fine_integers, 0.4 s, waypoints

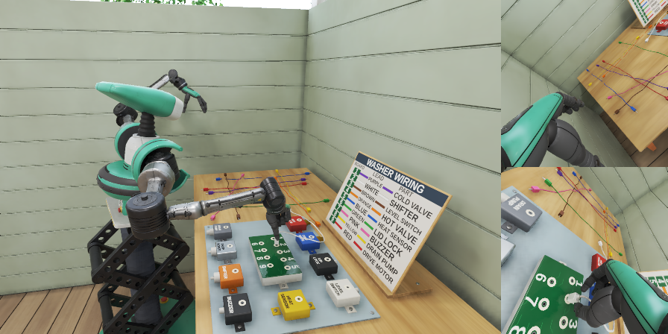R 334 -513 82, 15 -10 -98, 59 81 0, 11, tips 15 29 124, 15 65 125, 6 44 74, -10 40 66, -21 39 59. L 414 388 380, 0 0 -100, -85 52 0, 96, tips 15 12 123, 21 -106 124, 4 -106 125, -13 -107 122, -28 -104 102. Base. Camera -182 -1181 594, 50 81 -32, 85 -53 0
33431,-51283,8189,9156,28232,-802,1056,1477,2885,12409,1530,6481,12530,648,4400,7436,-971,4008,6581,-2124,3941,5950,41375,38805,37995,15380,-27388,-18,9600,1502,1202,12307,2111,-10567,12423,396,-10621,12530,-1255,-10688,12155,-2814,-10440,10220,0,0,0

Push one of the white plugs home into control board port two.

33389,-51254,8268,9110,28150,-221,292,1483,3443,12411,1533,5825,12539,639,4384,7489,-976,4012,6565,-2102,3943,5959,41395,38823,37997,15375,-27384,-6,9600,1501,1201,12308,2111,-10566,12424,396,-10619,12530,-1255,-10691,12154,-2814,-10439,10221,16,-13,1
